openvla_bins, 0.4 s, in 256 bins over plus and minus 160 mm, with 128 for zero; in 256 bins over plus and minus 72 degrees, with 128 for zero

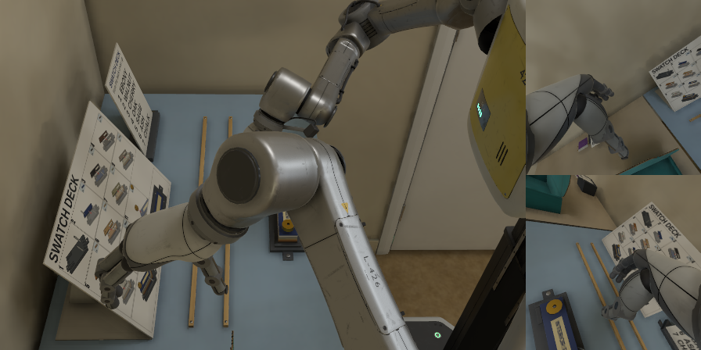R -31 32 1251, -2 69 72, -78 45 -44, 60, tips 12 13 134, 25 89 135, 7 88 135, -11 44 71. L -112 127 698, -2 69 73, 100 0 3, 104, tips 9 10 133, 25 -112 135, 6 -113 135, -11 -113 131. Base. Camera 1076, 2 -69 -73

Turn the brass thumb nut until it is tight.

done
